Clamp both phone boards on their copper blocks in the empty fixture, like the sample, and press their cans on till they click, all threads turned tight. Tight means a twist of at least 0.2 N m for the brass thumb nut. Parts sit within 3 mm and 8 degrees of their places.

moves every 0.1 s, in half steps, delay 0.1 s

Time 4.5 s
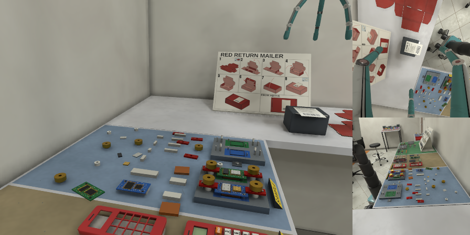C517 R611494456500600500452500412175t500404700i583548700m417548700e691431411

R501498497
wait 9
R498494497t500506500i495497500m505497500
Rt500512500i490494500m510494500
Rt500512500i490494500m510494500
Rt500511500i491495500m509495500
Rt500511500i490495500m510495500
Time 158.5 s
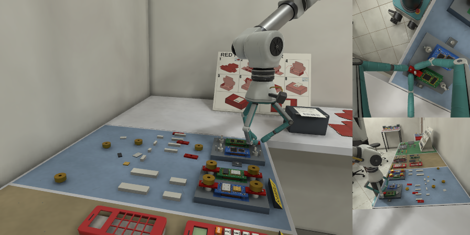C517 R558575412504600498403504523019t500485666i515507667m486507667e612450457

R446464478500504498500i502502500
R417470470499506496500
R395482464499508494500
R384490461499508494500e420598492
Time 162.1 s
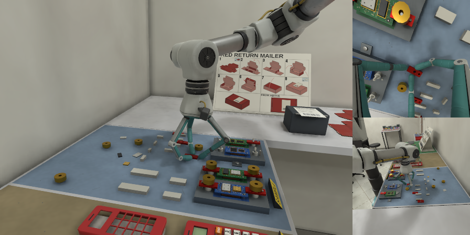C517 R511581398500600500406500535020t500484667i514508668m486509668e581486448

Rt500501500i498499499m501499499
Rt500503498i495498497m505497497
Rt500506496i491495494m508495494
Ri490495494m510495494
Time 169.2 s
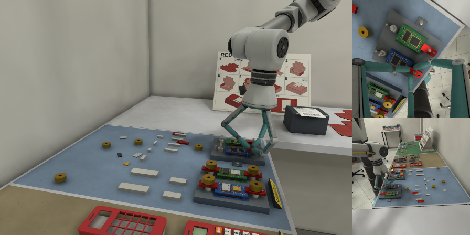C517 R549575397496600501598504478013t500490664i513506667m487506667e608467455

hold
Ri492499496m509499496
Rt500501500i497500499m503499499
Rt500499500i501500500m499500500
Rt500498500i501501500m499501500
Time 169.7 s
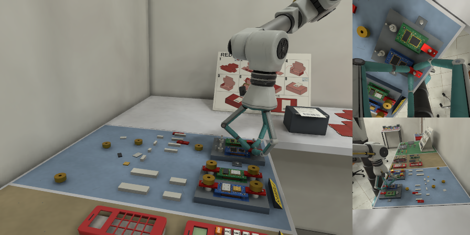C517 R549575397496600501598504478013t500490664i513506667m487506667e608467455

Ri502501500m498501500
Rt500497501m499501500
Rt500497502i501501500m500501500
R500494498t500496502i500501500
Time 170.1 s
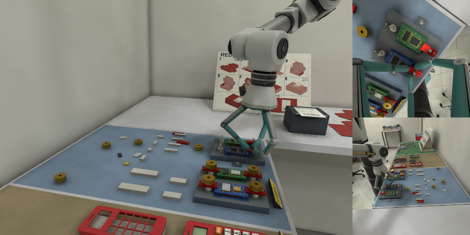C517 R549575397496600501598504478018t500486665i515507667m485507667e608467455

R494488501t500495502i501502500m498502500
R476476512500500502500m498502501
R454468523501502506500
R426468537504504507500
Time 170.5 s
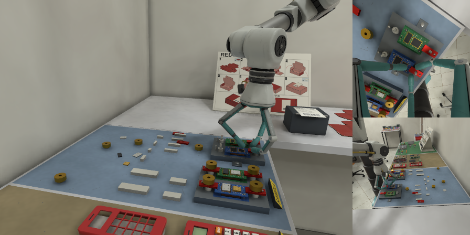C517 R546572399495600501597505478024t500481667i516509667m484509668e608466455

R408474546504506509500
R399484552504506509500
R394492555503506512500
R394498555503506512500
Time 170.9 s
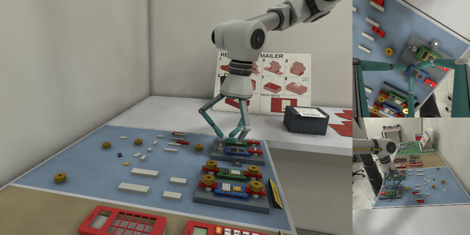C517 R530569408490599503596510475024t500481667i516509667m484509668e605469455

R394502555503506514500
R396506555505506513500
R403510551505506511500
R416516544502504510500
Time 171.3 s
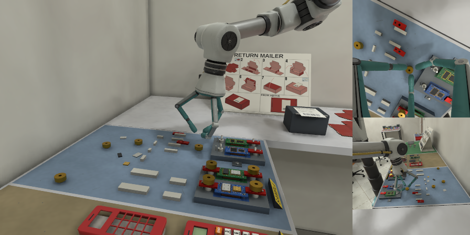C517 R514570416485599505595516472024t500481667i516509667m484509668e601474454

R434520534502504508500
R458520522
R476514510503502505500
hold
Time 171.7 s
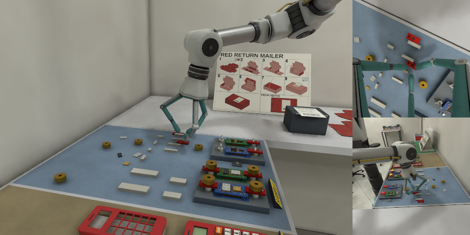C517 R502574422481598506593520470024t500481667i516509667m484509668e596481451

R498502498
R502500498
R502500498500500500500
hold
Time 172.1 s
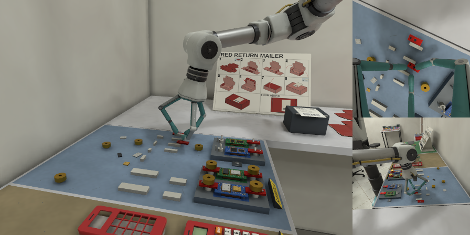C517 R502575423480598507593521470024t500481667i516509667m484509668e596482451

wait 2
R502500498
R502504498
R503512497
R503520497
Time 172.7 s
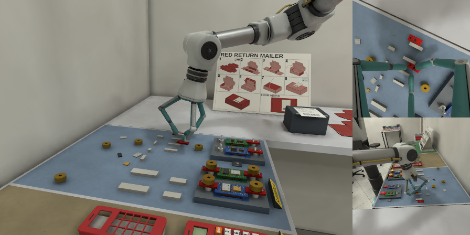C517 R502575423480598506593521470024t500481667i516509667m484509668e596482451

R502526500
R502526500t500502501i498499501m503499500
R502518498t500504501i496498501m505497500
Rt500505500i496498500
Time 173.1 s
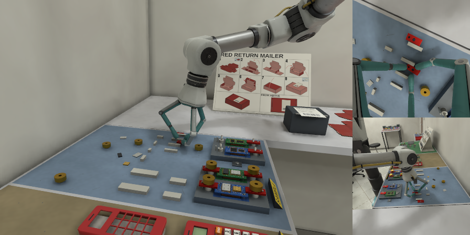C517 R502579423480598507593521470024t500482667i516509667m484509668e595484450

R503502495t500505500i495498500m504497500
Rt500502499i498499499m502499499
R505500497t500503498i495498497m505498497
Rt500505496i492496495m508497495
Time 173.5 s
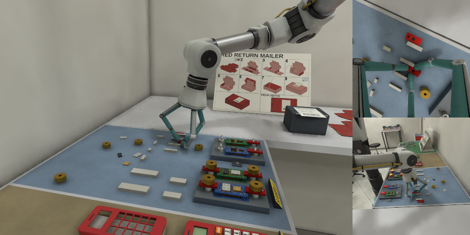C517 R502580423480598507593521470017t500486668i513507668m487507668e595484450

R505500497t500506496i491496495m509497495
Ri491497496
R505498497t500502499i490498496
Ri491499496m508498496
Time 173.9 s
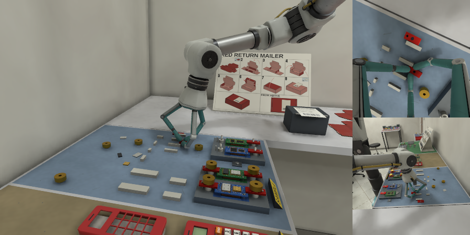C517 R502581423480598506593521470012t500491664i513504667m487505667e596484450

R503494495
R501492496i492499496
R501486496
R502480498
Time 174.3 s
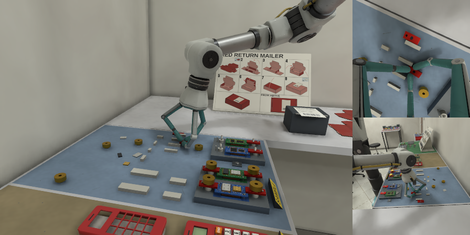C517 R503580422480598506593521470012t500491664i513504667m487505667e596484450

R502474498
R502472500
R502474498
R502476498
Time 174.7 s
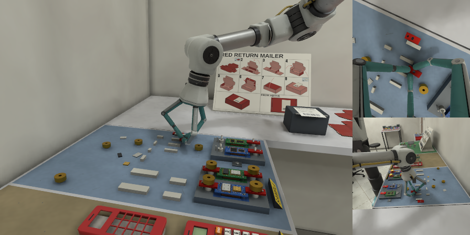C517 R503577422480598506593521470012t500491664i513504667m487505667e596482451

hold
hold
hold
hold
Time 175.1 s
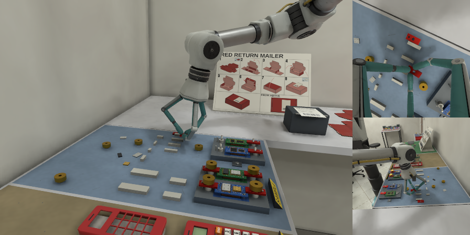C517 R503575422480598506593521470012t500491664i513504667m487505667e596481452

R506490492
R515482484
R538472467500498500500
R562466447500496500500
R584472429500492500500
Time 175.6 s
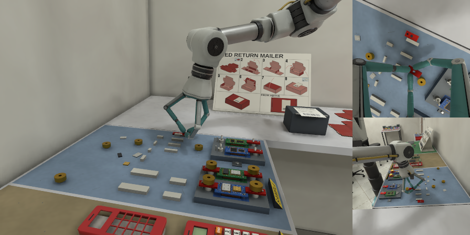C517 R508571418480598506593521471012t500491664i513504667m487505667e599478453

R596482419500492500500
R592492419498492500500
R579496431498494500500
R554498451
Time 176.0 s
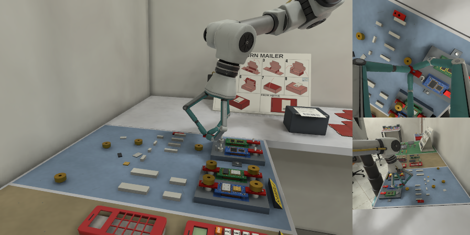C517 R522569406479598505594522475012t500491664i513504667m487505667e604472454

R532502470500496500500
hold
R507502494
hold
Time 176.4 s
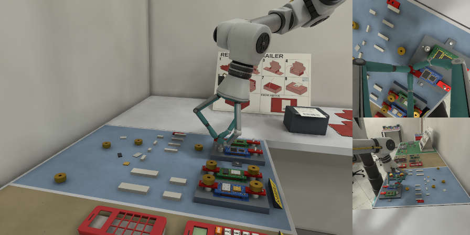C517 R526570403479598505595522477012t500491664i513504667m487505667e605471454

R502500498
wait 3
R501498496
R501500496498500498500
hold
